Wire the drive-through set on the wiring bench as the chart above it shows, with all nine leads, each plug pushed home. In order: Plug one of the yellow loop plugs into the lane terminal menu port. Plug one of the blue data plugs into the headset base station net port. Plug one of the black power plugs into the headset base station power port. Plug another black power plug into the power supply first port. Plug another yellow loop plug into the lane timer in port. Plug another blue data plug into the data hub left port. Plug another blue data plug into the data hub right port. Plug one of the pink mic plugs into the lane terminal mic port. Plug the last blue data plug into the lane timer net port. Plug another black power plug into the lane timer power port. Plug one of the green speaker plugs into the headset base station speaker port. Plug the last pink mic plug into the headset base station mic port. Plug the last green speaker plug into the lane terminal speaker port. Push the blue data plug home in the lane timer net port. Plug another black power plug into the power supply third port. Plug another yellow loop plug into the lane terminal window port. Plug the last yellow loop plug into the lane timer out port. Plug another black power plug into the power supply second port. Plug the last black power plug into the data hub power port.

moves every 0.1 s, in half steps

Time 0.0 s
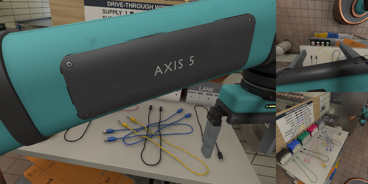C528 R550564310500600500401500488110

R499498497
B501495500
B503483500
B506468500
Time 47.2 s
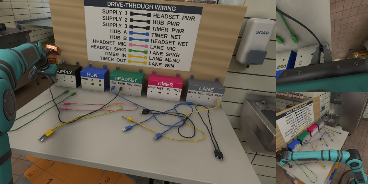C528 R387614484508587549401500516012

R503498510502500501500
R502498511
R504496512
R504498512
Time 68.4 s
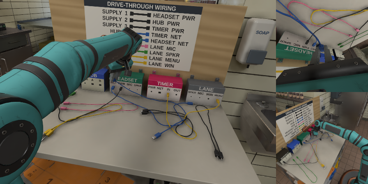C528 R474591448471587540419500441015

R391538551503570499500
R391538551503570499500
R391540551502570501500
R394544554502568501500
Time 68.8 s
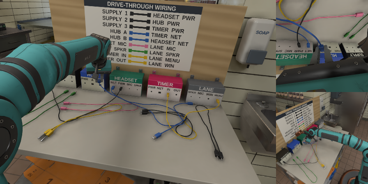C528 R455598458491587549402500482015

R403550560503562499500
R425562568503550499500
R448568570503538499500
R472560562502524501500
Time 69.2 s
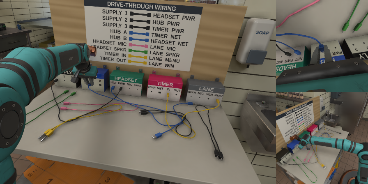C528 R442610470507586550401501512015

R487544546502514501500
R496522522
R500508506500502500500
hold
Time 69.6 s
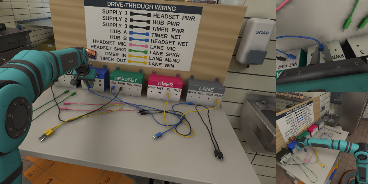C528 R441614475508586550401500516015

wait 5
R501498498
hold
hold
R501496498
hold
hold
R499498502
R497498507
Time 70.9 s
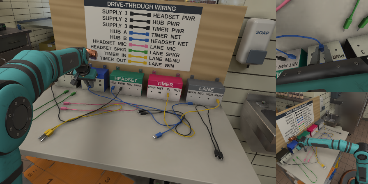C528 R441614475508586550401500516015

R498498510
R500496511
R500496511
R500496511
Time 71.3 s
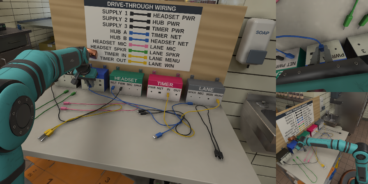C528 R441614477508586550401500516015

R502498511
R502496511
R501496513
R501496513
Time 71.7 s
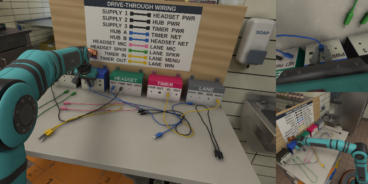C528 R441614479508587549401500516015

R503496516
R504496518
R504496518
R504496518
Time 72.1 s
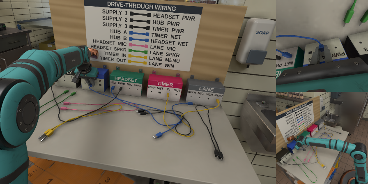C528 R442614480508587548401500516015

R501498498502500501500
hold
R501498498504500500500
hold
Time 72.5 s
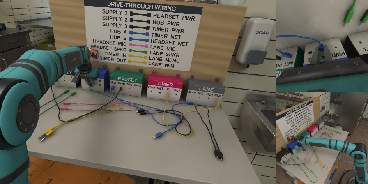C528 R442614480508587548401500516015

hold
hold
R501496498503500499500
R501496496
hold
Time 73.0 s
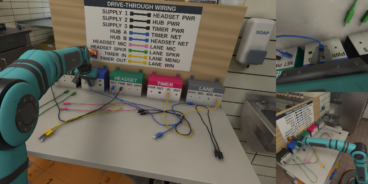C528 R442615480508587549401500516015

hold
R500496496500500500511
hold
hold
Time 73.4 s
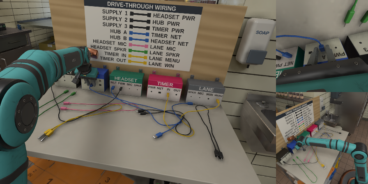C528 R442614480508586550401500516026

hold
R500486494
R499466487
R504442472500498500500
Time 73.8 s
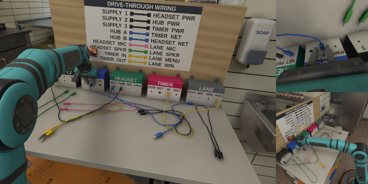C528 R442611478508587549401500516026

R516424453500494500500
R540430438500488500500
R570454428500480500500
R592480426500476500500
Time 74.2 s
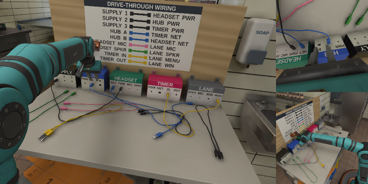C528 R450601467504586550400500507026

R603494425500472500500
R605498424500472500497
R605500424500472500500
R604498424500472500500
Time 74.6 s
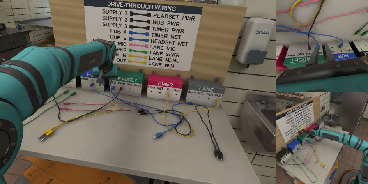C528 R469601454494586550401500489023

R604498424500472500500
R604498424498472499500
R604500424498472499500
R604500424498472499500
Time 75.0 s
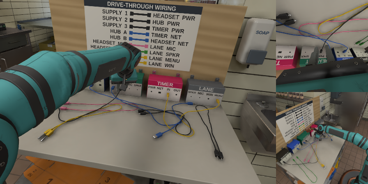C528 R489601440485586548404500471023

R604498424500472500500
R604498424501472498500
R604498424501472498500
R604502424498472499497
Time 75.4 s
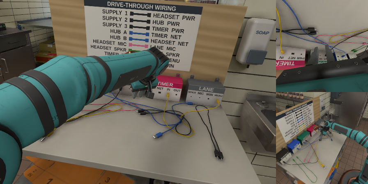C528 R508601426477586546411501454023

R604508424498472499500
R600522429498472499500
R591540434498472499500
R572552446498476499500
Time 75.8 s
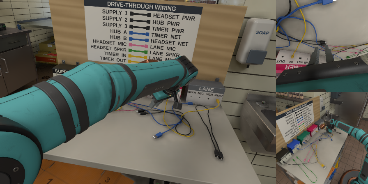C528 R526606414470586541421500439020

R548552464498484499500
R525538479498490499500
hold
R502506494
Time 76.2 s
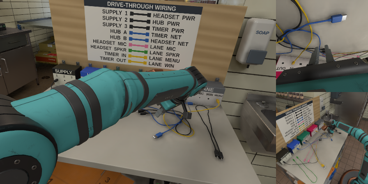C528 R531613411467586538425500434020

hold
hold
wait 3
R496498499
hold
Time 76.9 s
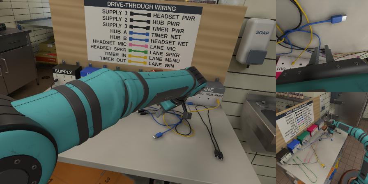C528 R531613410467587538424500435020

hold
hold
R497510501500504500500
R496524505500508500497
R496540509500512500500
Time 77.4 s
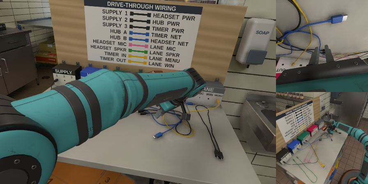C528 R530615411468587538423500436017

R498546512503514499500
R496542511503512499500
R495532507501510498500
R497518503
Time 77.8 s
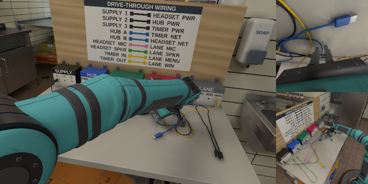C528 R530623413471586541418500442017

R497506501500502500500
hold
R499496497500500500483
hold
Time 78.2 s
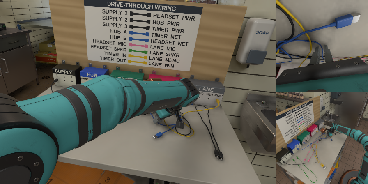C528 R530624414472587541418500443007

hold
hold
R496498499500502500500
R486496497500508500500
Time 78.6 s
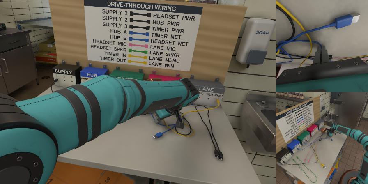C528 R530624414472587541417500444002

R475496493500518500500
R463494490502526501500
R457494488502530501500
R459494491501532498500
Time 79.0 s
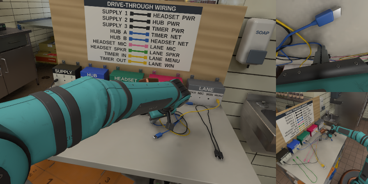C528 R524624412479586546409500458002

R460496493501534498500
R461496496500534500500
R462496499502532501500
R463498501500532500500
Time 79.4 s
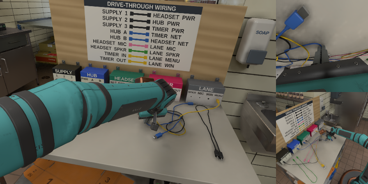C528 R517624412489586549402500478002

R464498499500532500500
R462498499500534500500
R464496499502532501500
R468498501501530498500
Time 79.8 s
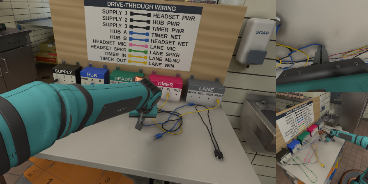C528 R510624412499586550400500499002

R472498500501524498500
hold
R491496496502506501500
hold
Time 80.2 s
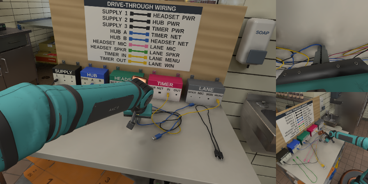C528 R508624413504586551400500507002

hold
R498498499
R496498499
R485498499
R475498497
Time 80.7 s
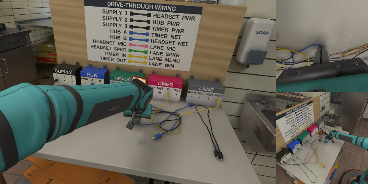C528 R507624413504586551400500507002

R462496499
R456496498
R458496499
R465498497
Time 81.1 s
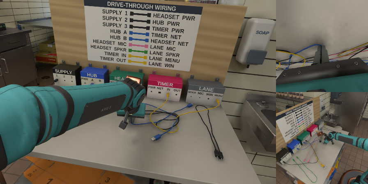C528 R500624413504586551400500507002

R477498498
hold
hold
hold
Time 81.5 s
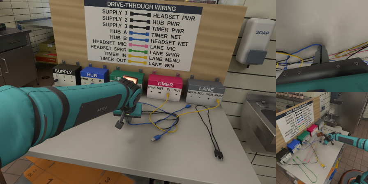C528 R498624413504586551400500507002

R499478497500500500520
R504460501500502500521
R529448513500510500500
R560450529500520500500
